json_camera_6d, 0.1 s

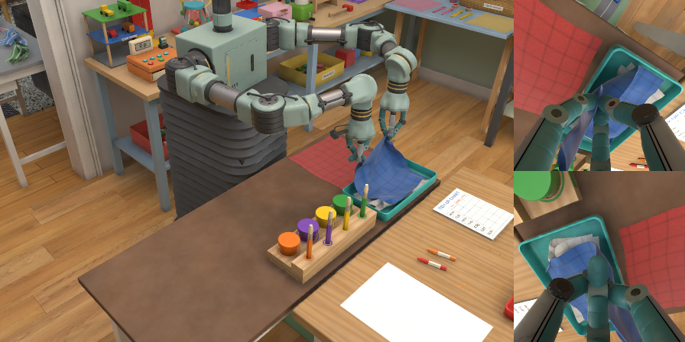R 312 -34 1543, 6 84 54, 10 -55 83, 16, tips 0 5 139, -15 0 132, 23 -15 127. L 441 -124 1658, -2 88 48, 97 -10 22, 0, tips 0 7 147, 8 -5 149, -6 -1 148. Base. Camera 1009, -1 -81 -59
{"right": {"position": [0.312, -0.034, 1.543], "rotation": [-0.994, -0.006, 0.112, 0.097, -0.547, 0.832], "gripper": 0.016, "thumb": [0.000, 0.005, 0.139], "index": [-0.015, 0.000, 0.132], "middle": [0.023, -0.015, 0.127]}, "left": {"position": [0.441, -0.124, 1.658], "rotation": [-0.245, -0.472, 0.847, 0.969, -0.104, 0.222], "gripper": 0.000, "thumb": [0.000, 0.007, 0.147], "index": [0.008, -0.005, 0.149], "middle": [-0.006, -0.001, 0.148]}, "base": [0.000, 0.000, 0.000]}

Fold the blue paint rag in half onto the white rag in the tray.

{"right": {"position": [0.312, -0.034, 1.542], "rotation": [-0.994, -0.006, 0.113, 0.098, -0.547, 0.832], "gripper": 0.016, "thumb": [0.000, 0.010, 0.136], "index": [-0.012, -0.007, 0.132], "middle": [0.021, -0.012, 0.130]}, "left": {"position": [0.441, -0.125, 1.658], "rotation": [-0.245, -0.472, 0.847, 0.969, -0.103, 0.222], "gripper": 0.013, "thumb": [0.000, -0.009, 0.139], "index": [-0.016, 0.008, 0.134], "middle": [0.015, 0.009, 0.134]}, "base": [0.000, 0.000, 0.000]}
